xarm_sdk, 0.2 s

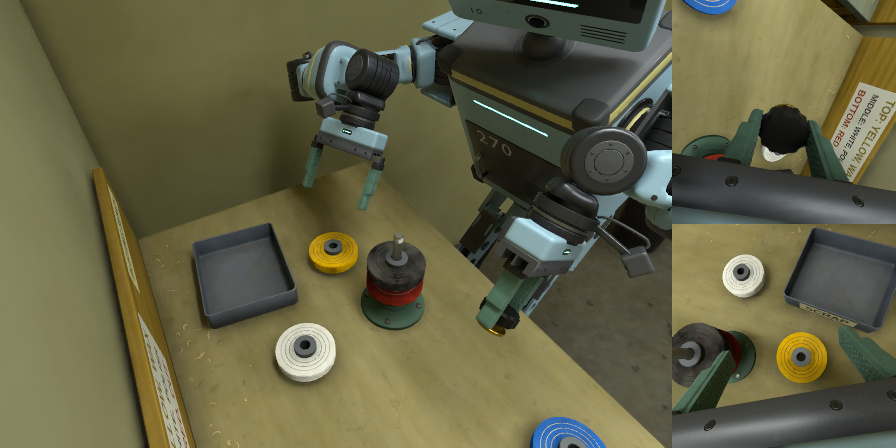R 522 -82 188, 54 20 -82, 34 -94 -1, 110. L 531 277 228, 54 3 -84, 84 -1 54, 44. Camera 864 425 675, -41 -61 -68, -81 58 -3
right.set_servo_cartesian([522.0, -82.5, 188.2, -179.6, -35.0, 19.3])
right.set_gripper_position(850)
left.set_servo_cartesian([530.9, 277.3, 228.3, 147.6, -2.0, 90.4])
left.set_gripper_position(343)

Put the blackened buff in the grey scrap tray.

right.set_servo_cartesian([514.9, -40.3, 216.3, -179.5, -35.8, 24.4])
left.set_servo_cartesian([530.8, 277.9, 228.7, 147.6, -1.9, 90.4])
left.set_gripper_position(261)
